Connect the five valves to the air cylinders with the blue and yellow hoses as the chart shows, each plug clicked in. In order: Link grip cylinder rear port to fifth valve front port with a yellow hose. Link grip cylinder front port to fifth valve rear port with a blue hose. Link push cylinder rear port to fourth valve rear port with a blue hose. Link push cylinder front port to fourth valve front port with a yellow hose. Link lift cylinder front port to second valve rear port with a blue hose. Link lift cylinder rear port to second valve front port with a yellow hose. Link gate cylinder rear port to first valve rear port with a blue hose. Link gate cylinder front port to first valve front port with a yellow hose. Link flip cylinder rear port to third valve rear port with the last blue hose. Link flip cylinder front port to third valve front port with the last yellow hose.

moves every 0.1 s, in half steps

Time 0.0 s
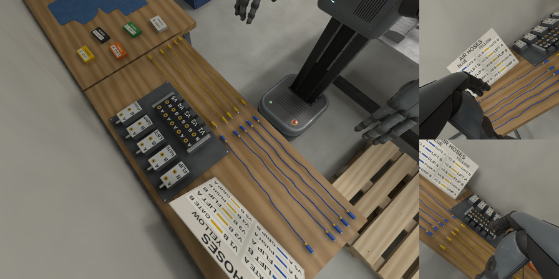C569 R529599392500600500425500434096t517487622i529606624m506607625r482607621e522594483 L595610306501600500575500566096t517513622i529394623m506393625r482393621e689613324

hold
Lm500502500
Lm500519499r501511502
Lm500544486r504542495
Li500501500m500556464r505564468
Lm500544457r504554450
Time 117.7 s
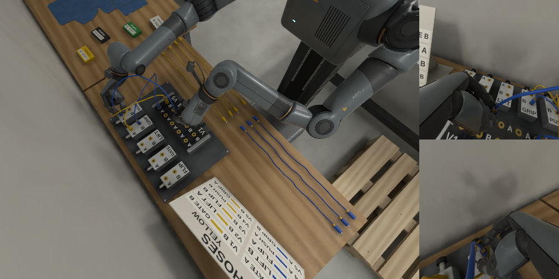C569 R394667346516575436404528508014t518525623i525567625m506543575r487540567e483622430 L461649331440574530528485595000t517465624i524443625m506455563r486457556e579644319

R495464536t499500500i500499500 L499498502
R493450547t499508499i499492498m500500499r500500499e489484552 L499498502
R497442561504498501500t500515496i499485495m500500497r500500497 L499498502
R506442573511494503500t501518495i499483494 L497498503501502498500
R518462580519490510500t500496501i501506502m500500501r500500501 L497496503
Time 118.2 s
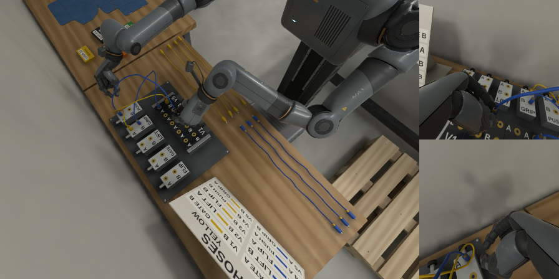C569 R393655360516578439404526508000t518537621i524554621m506544572r487540564e481619445 L461649331441575531529483594000t517465624i524443625m506455563r486457556e578644319

R529482581526488514500t499490503i501512504
R535500580531486515500i501512504 L498498500500502500500
R536508576533486514500 L498498500
R537512571533486514500e515480568 L498498500501502498500
R536512569533484514500e516474564 L499500502
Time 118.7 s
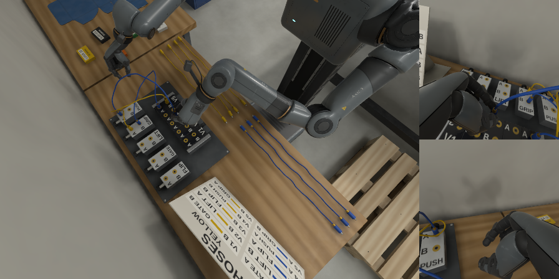C569 R402655382509593464401511502010t517528624i525565625m506544574r487540566e484615466 L460648331443575533531482594000t517465624i524443625m506455563r486457556e577643319

R533510566531484515500e517474558 L499498502
R532510562531486515500 L498498500500502500500
R529510557533486514500 L496498501502504500500
R528510553533486514500 L496498501
R526510547531486515500 L496498501501502498500
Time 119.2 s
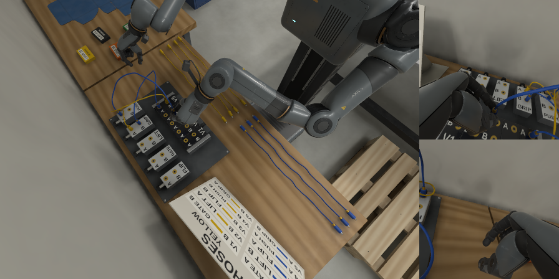C569 R410658399497600493401497490010t517527624i525565625m506544574r487540566e489609480 L459648332444575535532481593000t517465624i524443625m506455563r486457556e576642319

R526510547531488515500 L496498501501504498500
R526512547531488515500 L496496501501504498500
R527512549533486514500 L498498500501504498500
R527514551533486514500 L498498500503504497500
R528518555531486515500 L496498501503504497500
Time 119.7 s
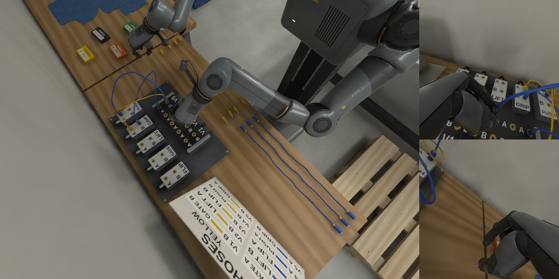C569 R416661414482596520404487476010t517527624i525565625m506544574r487540566e494603488 L458647332447576538535479591000t517465624i524443625m506455563r486457556e575641319

R531520558531486515500 L495498503503504495500
R534522560531488515500 L491500506501504496500e492486494
R534522560531488515500 L483516513501504498500e491478488
R531522558529488515500 L473536517501504498500e488480493
R524518547524490513500 L469548522e485480498
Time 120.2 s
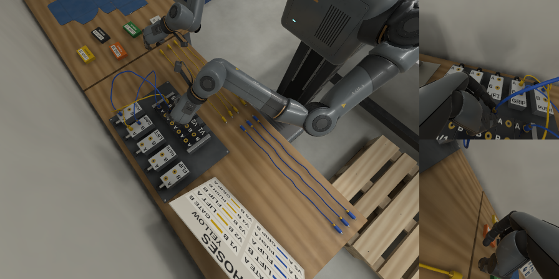C569 R424667430465583542410482460010t517527624i525565625m506544574r487540566e500594495 L454651335451577541537476590000t517465624i524443625m506455563r486457556e572637318

R517514533517494508500 L467554525e483486506
R510508522512496505500 L472546519e485494514
R508506516509496502500 L481534515e490500517
R506504509504498501500 L492516508
R503500503 L499506504
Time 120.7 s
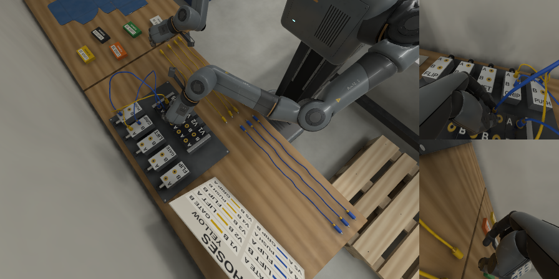C569 R427669436459577549413482454010t517527624i525565625m506544574r487540566e502592496 L448661339452577542538476589000t517465624i524443625m506455563r486457556e568635321

hold
L500500500
hold
hold
hold
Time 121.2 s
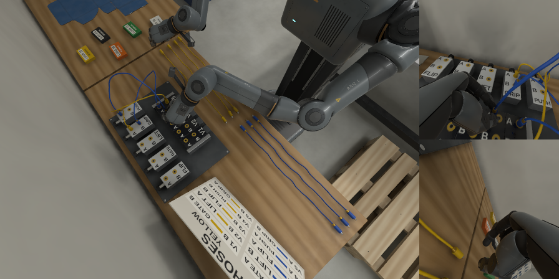C569 R427669437459577549413482455010t517527624i525565625m506544574r487540566e502591496 L448661339451577541538476589000t517465624i524443625m506455563r486457556e568635321

hold
hold
hold
L489506505
L478514512498500500500
L479516514
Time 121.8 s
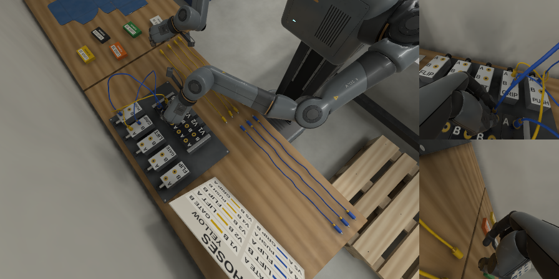C569 R427669437459577549413482455010t517527624i525565625m506544574r487540566e502591496 L445663341451577541538476590000t517465624i524443625m506455563r486457556e566634323

L486514510498500500500
L493514506498500500500
L498514500
L500512500
L500510500
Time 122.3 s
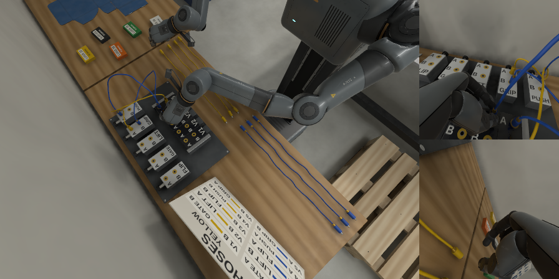C569 R427669437459577549413482455010t517527624i525565625m506544574r487540566e502591496 L444667342451577540538477590000t517465624i524443625m506455563r486457556e565634325

L500510500
L502508500
L502510500
L500512500
hold
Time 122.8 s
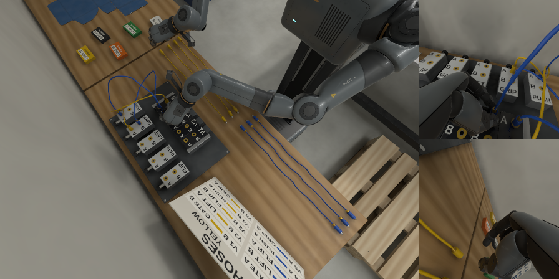C569 R427669437459577549413482455010t517527624i525565625m506544574r487540566e502591496 L444668342451577540538478590000t517465624i524443625m506455563r486457556e565635326

hold
hold
hold
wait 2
L502512500
L502514500
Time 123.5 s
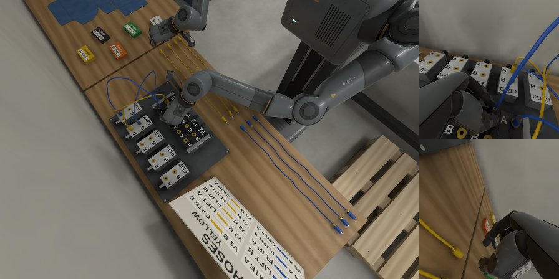C569 R427669437459577549413482455010t517527624i525565625m506544574r487540566e502591496 L444668342450577540538478590000t518465624i524443625m506455563r486457556e565635326

L502518500
L500520500
L500522500
R498502499 L500524500
L502526500
